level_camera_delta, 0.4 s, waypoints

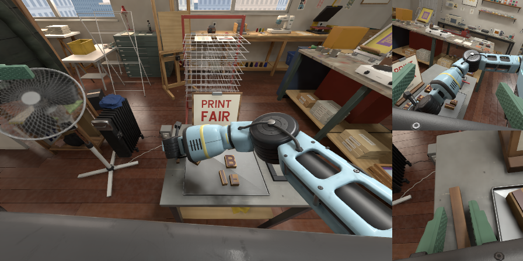R -98 521 431, -8 72 69, 99 0 12, 31. L -277 87 168, 95 7 30, 30 1 -95, 110. Base. Camera 543, 0 71 71, 100 0 0

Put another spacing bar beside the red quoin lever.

R500500500500500500477 L500500500 B500500500
